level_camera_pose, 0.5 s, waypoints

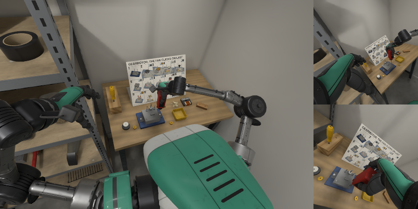R 89 611 540, -4 100 1, -23 -2 97, 35, tips 20 21 124, 21 72 126, 4 70 125, -13 67 121, -27 66 109. L -154 392 274, 33 92 21, 3 21 -98, 90, tips 15 6 124, 21 -99 125, 4 -100 125, -12 -100 122, -28 -100 105. Base. Camera 850, 8 77 63, 99 -11 0
R522653385496600501477498597035t500500500i500500500m500500500r500500500l500500500 L462598319533592521503521402090t500500500i500500500m500500500r500500500l500500500 B500500500

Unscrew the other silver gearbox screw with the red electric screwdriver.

R523656385497600500477500597020t501543482i499474492m500488496r501495499 Lt500499500
